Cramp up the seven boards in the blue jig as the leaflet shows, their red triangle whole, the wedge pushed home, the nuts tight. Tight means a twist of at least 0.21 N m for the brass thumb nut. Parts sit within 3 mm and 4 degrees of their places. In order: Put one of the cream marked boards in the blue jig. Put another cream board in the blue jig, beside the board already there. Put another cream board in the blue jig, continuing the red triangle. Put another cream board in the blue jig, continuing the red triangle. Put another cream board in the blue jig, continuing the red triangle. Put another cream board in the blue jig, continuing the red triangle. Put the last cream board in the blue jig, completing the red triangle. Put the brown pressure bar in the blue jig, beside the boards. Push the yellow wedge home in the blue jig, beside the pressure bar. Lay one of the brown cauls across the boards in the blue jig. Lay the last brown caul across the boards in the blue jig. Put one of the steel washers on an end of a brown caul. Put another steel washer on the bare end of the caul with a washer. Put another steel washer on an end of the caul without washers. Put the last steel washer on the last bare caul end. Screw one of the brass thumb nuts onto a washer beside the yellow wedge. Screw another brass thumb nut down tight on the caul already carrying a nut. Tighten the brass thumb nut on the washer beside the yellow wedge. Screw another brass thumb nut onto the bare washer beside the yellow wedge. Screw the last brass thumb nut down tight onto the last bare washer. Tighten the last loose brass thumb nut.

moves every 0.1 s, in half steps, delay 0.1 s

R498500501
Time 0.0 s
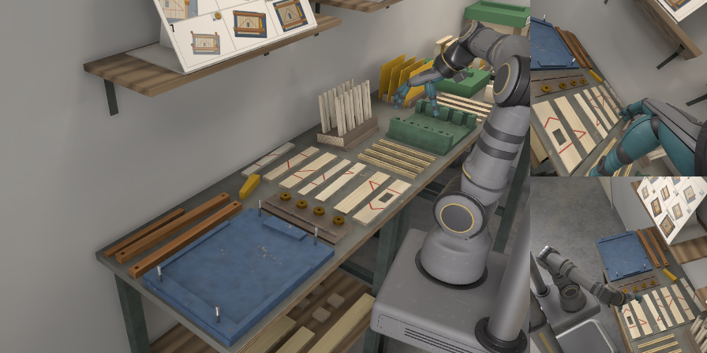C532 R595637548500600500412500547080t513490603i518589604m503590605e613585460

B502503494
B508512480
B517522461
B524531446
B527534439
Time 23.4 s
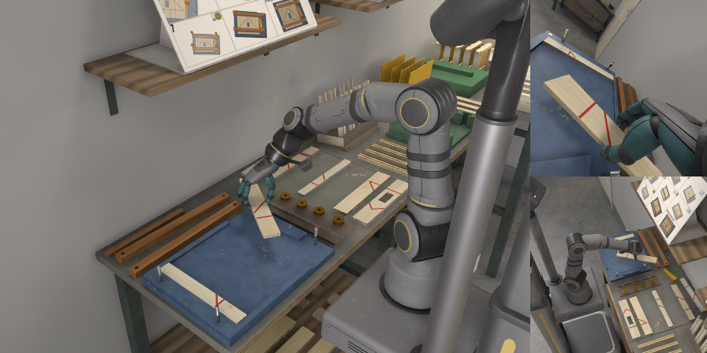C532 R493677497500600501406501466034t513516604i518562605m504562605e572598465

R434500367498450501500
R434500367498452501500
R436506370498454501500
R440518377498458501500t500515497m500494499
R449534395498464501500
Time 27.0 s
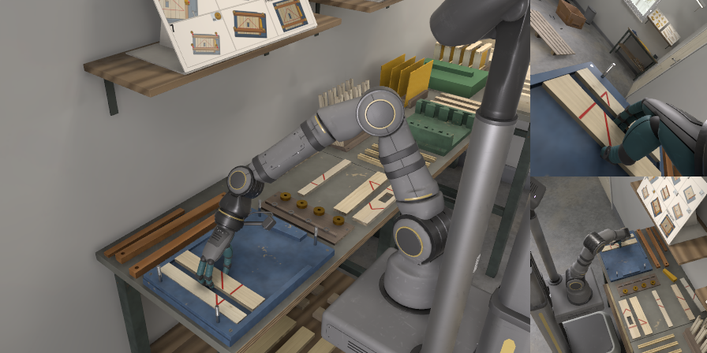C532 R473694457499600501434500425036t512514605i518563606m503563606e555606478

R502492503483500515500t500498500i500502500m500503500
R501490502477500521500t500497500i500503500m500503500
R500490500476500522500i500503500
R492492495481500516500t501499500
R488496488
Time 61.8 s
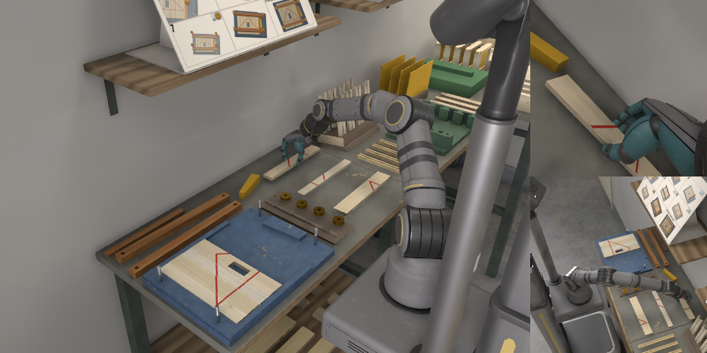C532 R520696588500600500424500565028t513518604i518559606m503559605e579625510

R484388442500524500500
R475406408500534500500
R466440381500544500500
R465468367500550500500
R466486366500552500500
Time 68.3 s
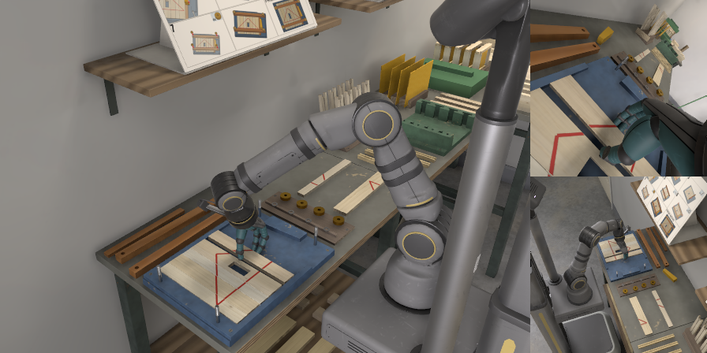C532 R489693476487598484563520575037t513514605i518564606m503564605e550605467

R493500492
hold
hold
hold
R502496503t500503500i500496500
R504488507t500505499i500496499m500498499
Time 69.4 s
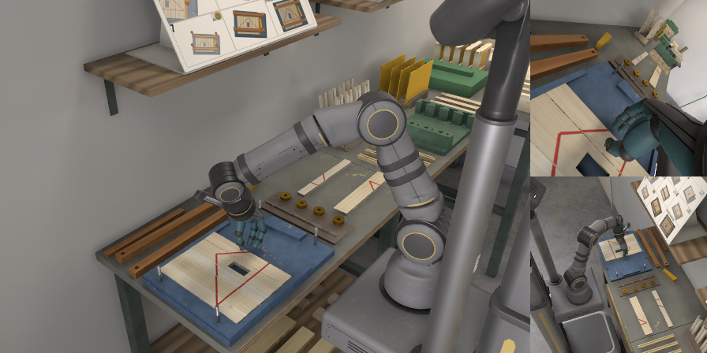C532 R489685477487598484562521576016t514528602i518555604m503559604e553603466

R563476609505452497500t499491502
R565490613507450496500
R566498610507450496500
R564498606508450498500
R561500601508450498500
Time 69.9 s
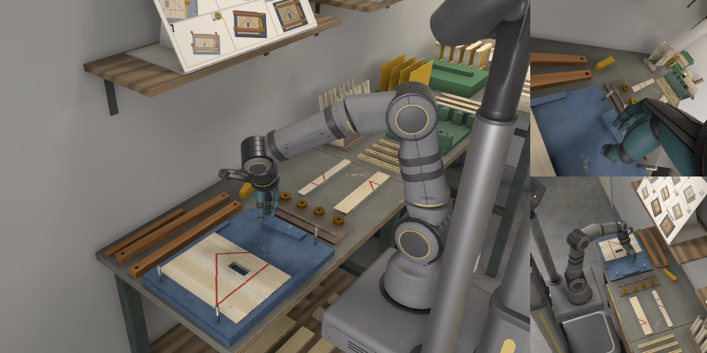C532 R501680497494599485535517592031t512518604i518561605m503561605e567598462

R560498599507450500500
R557500599507450500500
R558500596507450500500
R558500596509450499500
R557498594509448499500
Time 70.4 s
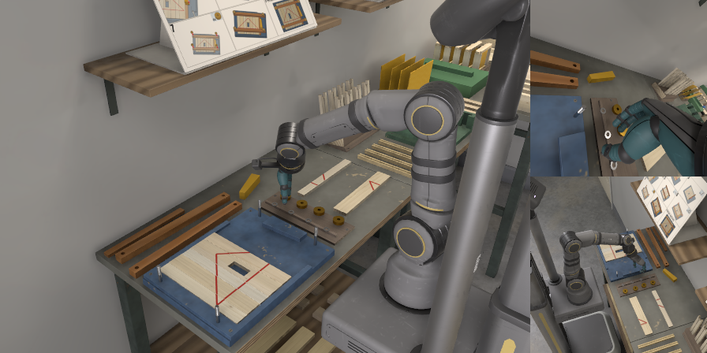C532 R513680517499599488502512599031t512518605i518561605m503561605e575597458

R556500597507448500500
R557498599507448500500
R560500599507450503500
R561498601508450502500
R563498605509450504500
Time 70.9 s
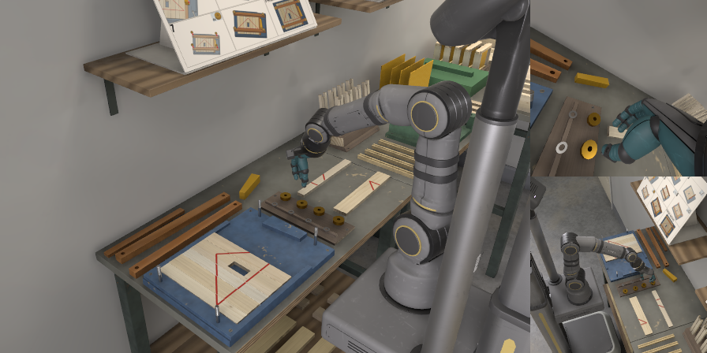C532 R524680536502600492467508594031t512518605i518561605m503561605e577597460

R565498608509450504500
R567500612509448504500
R567504612508450505500
R562512607508452505500e505530597
R549532585505462504500
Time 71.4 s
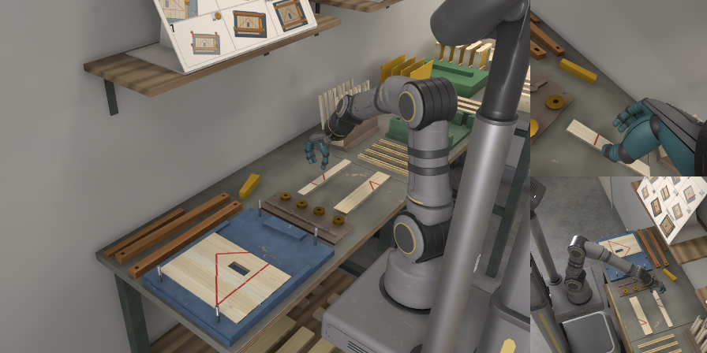C532 R538680559501600498435503576031t512518605i518561605m503561605e574600476

R533552559504474502500
R519558531503486501500
R507550512
R502532503
R500518500
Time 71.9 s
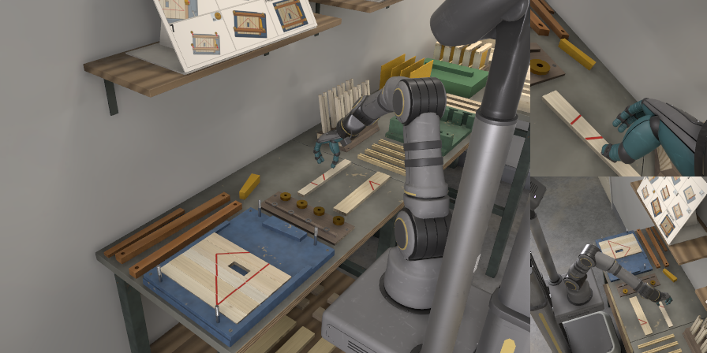C532 R543689569500600500425500566031t512518605i518561605m503561605e576604486

hold
hold
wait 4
R497500499
hold
hold
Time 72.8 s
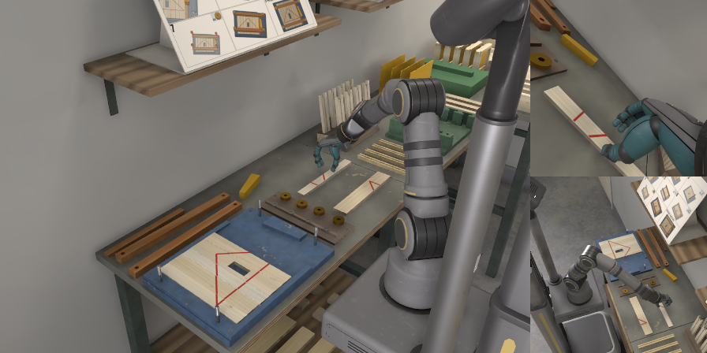C532 R543691569500600500425500566031t512518605i518561605m503561605e576605487

hold
hold
R499520498
R500538496
R500548496
R499544498
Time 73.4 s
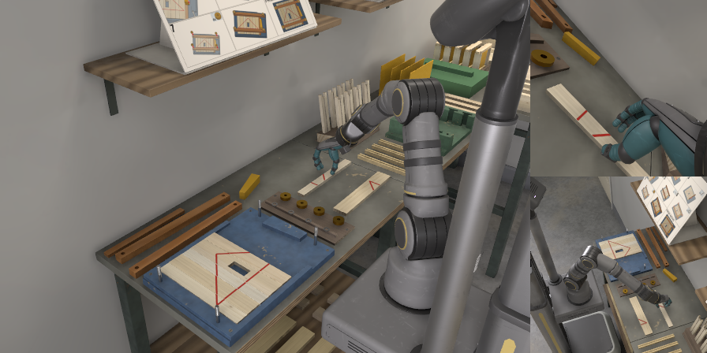C532 R543695568500600500424500566031t512518605i518561605m503561605e576606489

R500528500
hold
hold
hold
Rt500504500i500498500m500497500
Rt500506500i500496500m500495500
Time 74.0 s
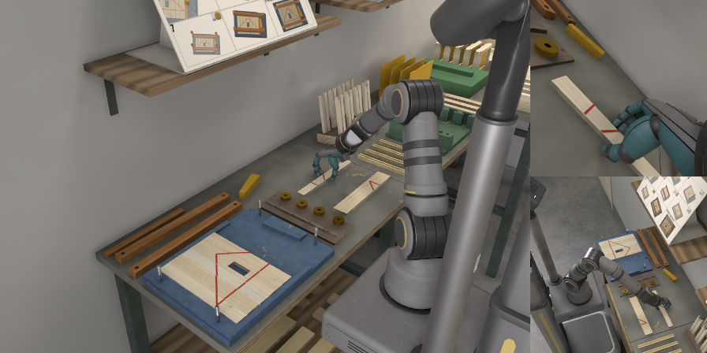C532 R543699568500600500424500566031t512518605i518561605m503561605e577607491

Ri500496500m500495500
Rt500505500i500496500m500495500
Rt500505500i500496500m500495500
Rt500499500i500495500m500500499
Rt500504499i500499500m500498499
R500502500t501510497i500496498m500496498
Rt502517495i500493497m500495498
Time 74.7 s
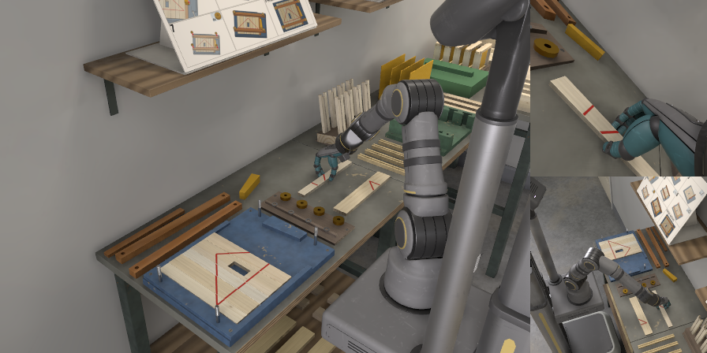C532 R543699568500600500424500566022t512521605i518555606m503556605e576607491

Ri500492497m501494498
R498496501
R498470501
R496438498501498502500i499492498
R490404483501492502500
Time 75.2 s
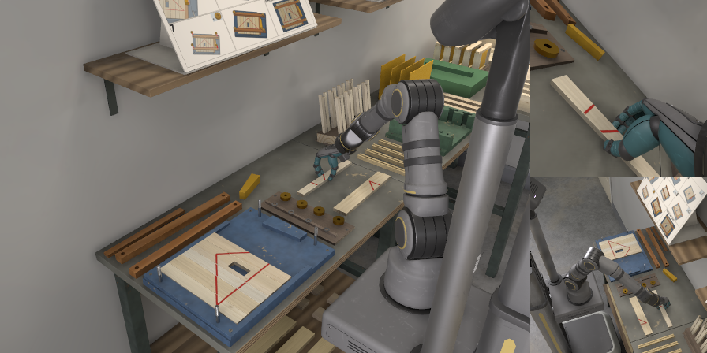C532 R543698568500600500425500566019t513524604i518555605m504555605e576607490

R481388465500482500500
R466398439500470500500
R453422418499458498500
R447454404500452500500
R442478399497448499500
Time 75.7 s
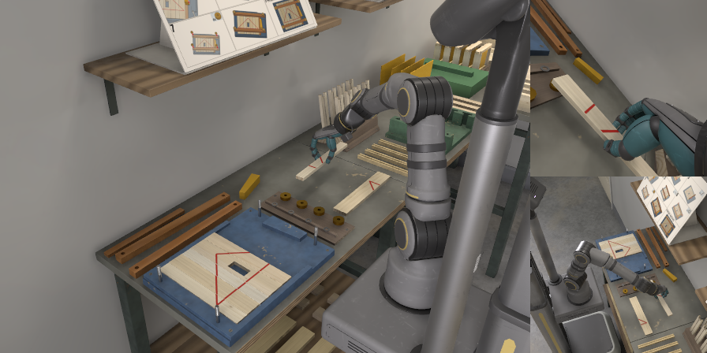C532 R539680560500600501417499555019t513524604i518556605m504555605e577601478

R442492399498448501500
R443498401497448499500
R446500402498448501500
R445500405500448500500
R447500408500448500500
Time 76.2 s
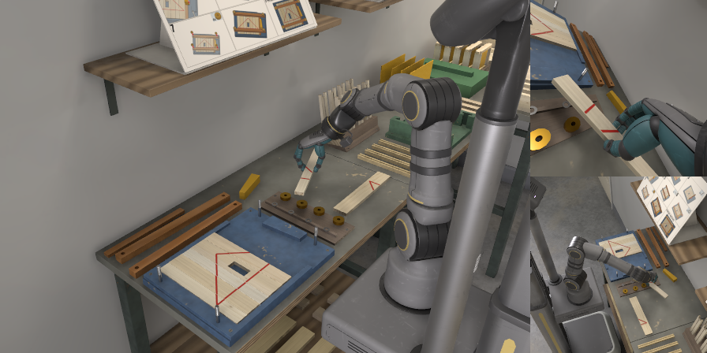C532 R527677539500600500402500519019t513524604i518556605m504555605e577598468

R448500410500448500500
R448500410497448499500
R448500410498448501500
R447500408498448501500
R449500407500448500500
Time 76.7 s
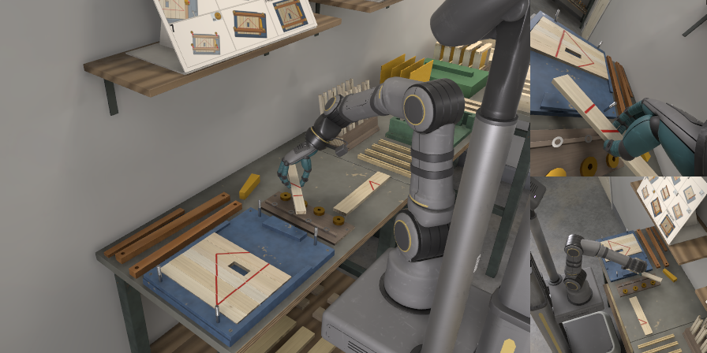C532 R517677522500600500401500487019t513524604i518556605m504555605e576597465

R448500405500448500500
R446500406500448500500
R444500403498448501500
R443504401498448501500
R443514401497450499500
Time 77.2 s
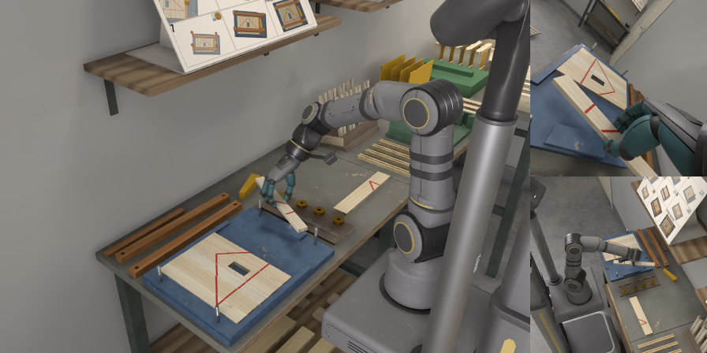C532 R507677503500600501412500453019t513524604i518556605m504555605e574597464

R445526405500452500500
R455544422500458500500
R468556442500466500500
R482556466498478501500
R492548486
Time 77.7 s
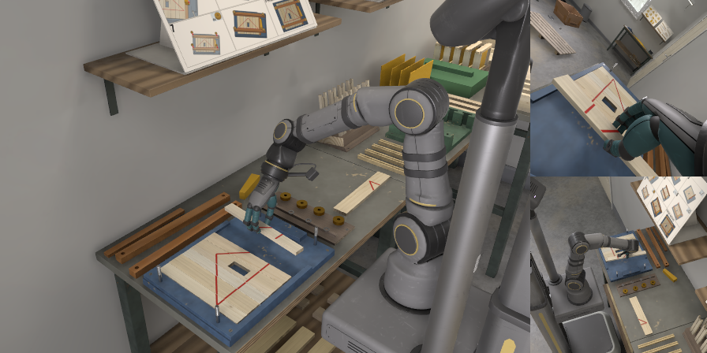C532 R497683485500600500431500428019t513524604i518556605m504555605e570599467

R498530497
R500516500t500515496i500491498
hold
hold
R501502502
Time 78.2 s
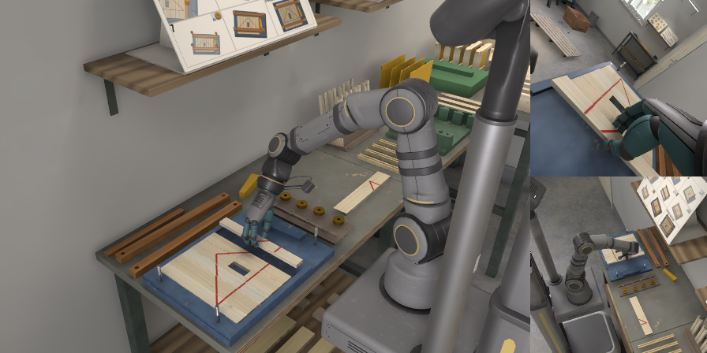C532 R496689483500600500435500424019t513524604i518555605m504556605e567600471

hold
hold
hold
hold
R501504502501500502500
R501510502501502506500
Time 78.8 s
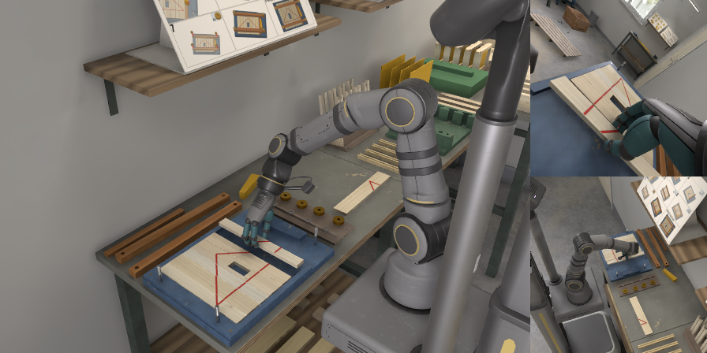C532 R496690483499600500434499424019t512524604i518555605m504556605e567600471

R501516502
R501518502
R502516499
R503514498
R503512498497500499500
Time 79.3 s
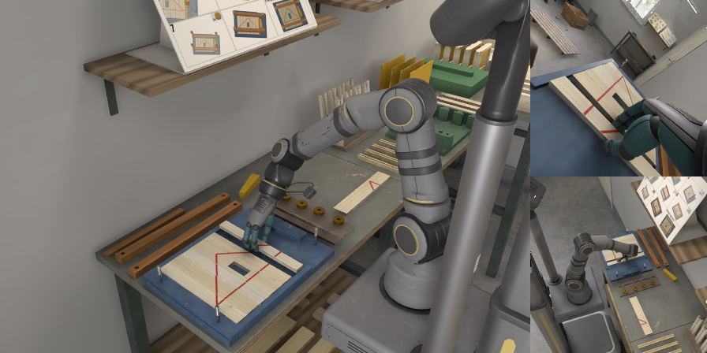C532 R496692483497600500434498425019t512524605i518555605m504556605e567600472

R501510502496500498500
R499508503
R499506503498500497500
R498504501t502515495m499494498
hold
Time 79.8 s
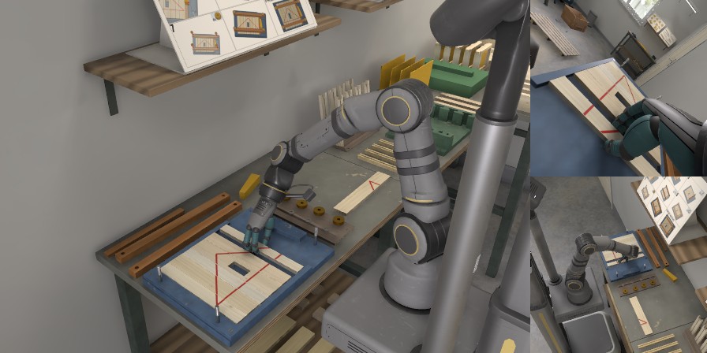C532 R496694483498600499434498425019t512524604i518555605m504556605e566601474

hold
hold
Rt501508498i500496498m500497499
R500500500t499500500i501500500m501500500
Rt500499500i500501500m500501500
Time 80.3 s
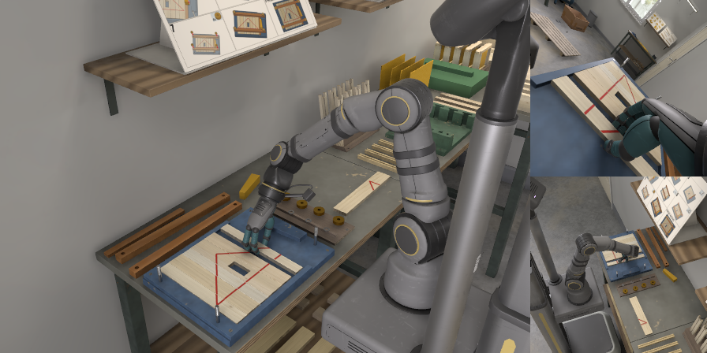C532 R496694483499600499434498425020t512523604i518556605m503556605e565601474

R501498502497500502500t500498500i500501500m500502500
R501496502487500510500t500498500i500502500m500503500
R502492503476500519500t500498500i500503500m500503500
R502492503468498528500
R501492502466500529500t500498500
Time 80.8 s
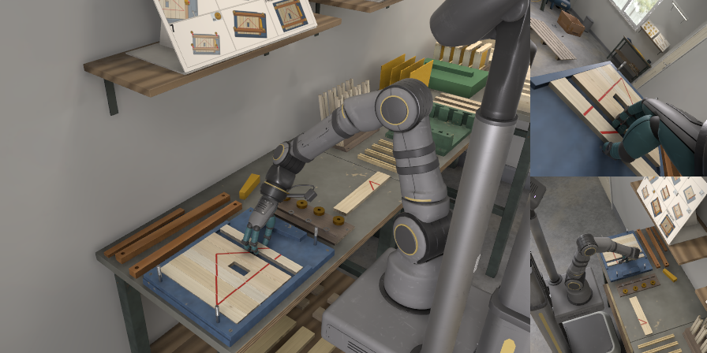C532 R496694483493599491434489426026t512520604i518559605m503559605e566601475

R495494496474500523500
R488496488
R485498486
R484500484i499500500
R488500488
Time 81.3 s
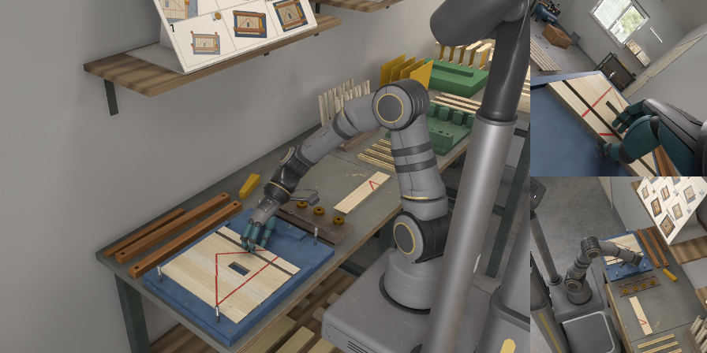C532 R494693481481596478437471428028t512519604i518560605m503559605e565603480

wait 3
R500498500
hold
hold
R502496503t501495500i500506500m500506500
R504488507t501490500i500510500m500511500
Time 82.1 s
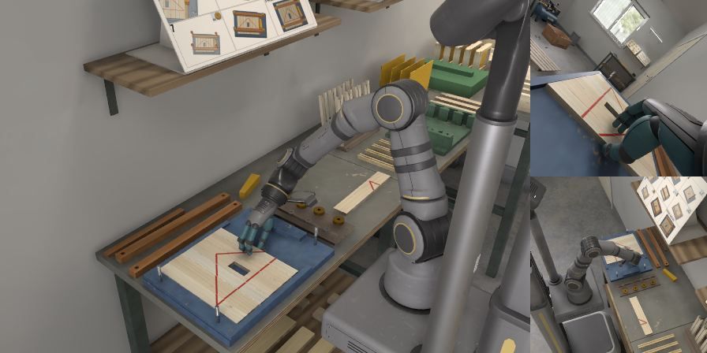C532 R493693480481596478437471428029t512518604i517560605m503560605e565603480

R507464508
R512440512500502500500
R531430528502514499500
R556436550505530497500
R576458569506542494500
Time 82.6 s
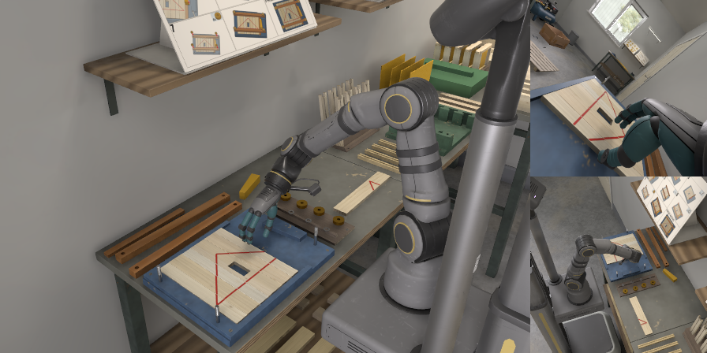C532 R496684482481596479434472430048t513509604i517570605m503570605e568601475

R586478577506548494500
R587492579505548492500
R586498577504550491500
R582500574504550491500
R581500573504550491500
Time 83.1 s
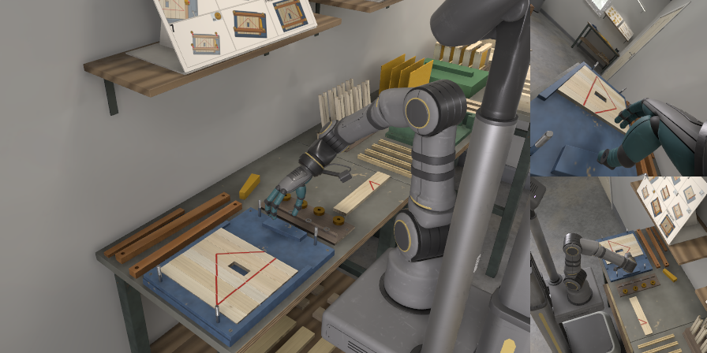C532 R514680499480598490412478457049t513509604i517570605m503570605e577597461

R578500572504550491500
R577500570503550489500
R576500569503550489500
R574500570501550490500
R574498570501550490500
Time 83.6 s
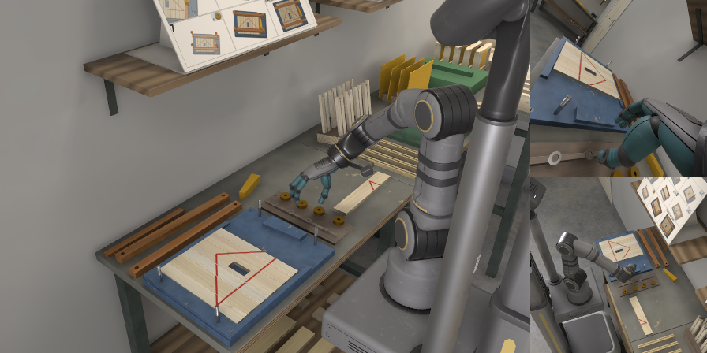C532 R528680512484599498402484486049t513509604i517570605m503570605e579597457

R574500570500550488500
R575498571500550488500
R575500571498550489500
R576500573498550489500
R579500574498550489500
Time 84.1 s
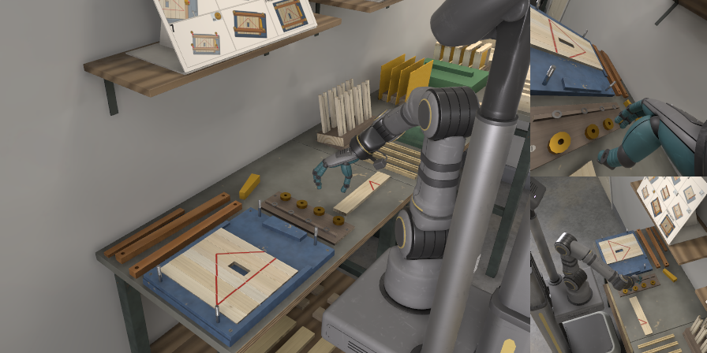C532 R545680527491600502403491524049t513509604i517570605m503570605e580597456

R581500577497550490500
R585500580497550490500
R586504581497548490500
R582512579498544492500
R566532563499536494500
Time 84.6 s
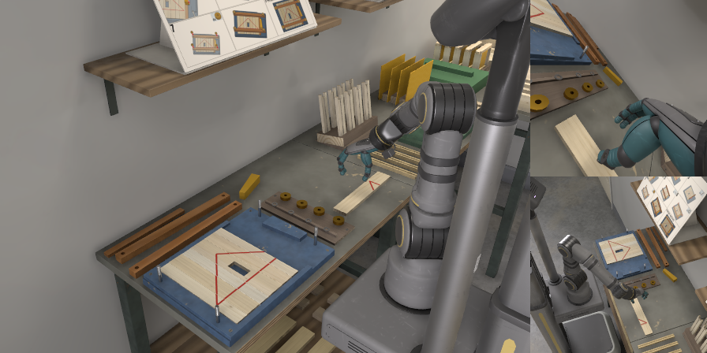C532 R562681543498600501416498555049t513509604i517570605m503570605e581597462

R546552545498526497500
R523558523
R511550510
R502532503
R500518500
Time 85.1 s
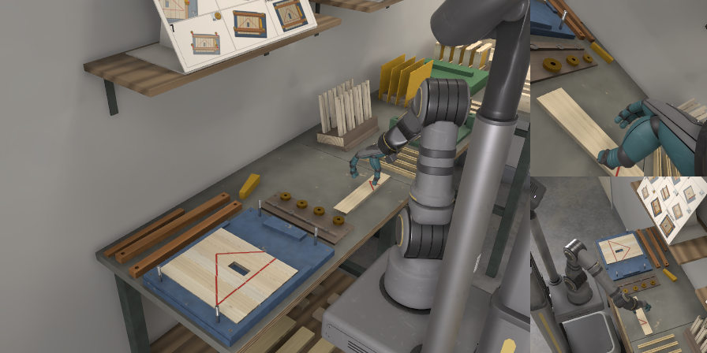C532 R568690549499600500423500564049t513509604i517570605m503570605e582598471

hold
hold
hold
hold
R500520500
R502540499
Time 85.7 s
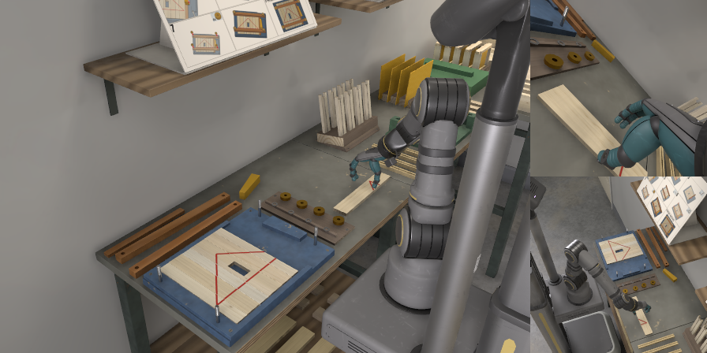C532 R568691549500600500423500564049t513509604i517570605m503570605e582598471

R501550497
R502544499e511508526
R500528500
hold
hold
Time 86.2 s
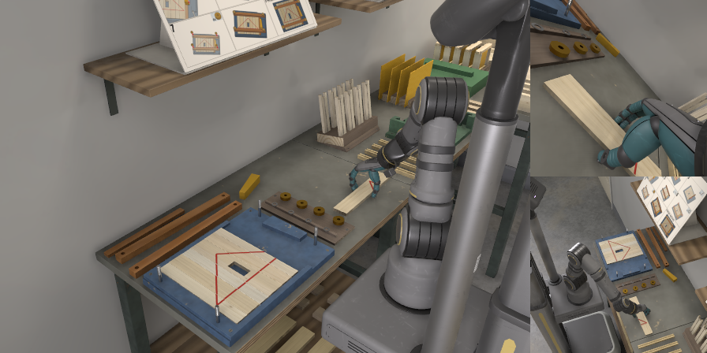C532 R568699548500600500423500564049t513509604i517570605m503570605e583600476

hold
Rm501500500
R498500501499500498500
hold
hold
hold
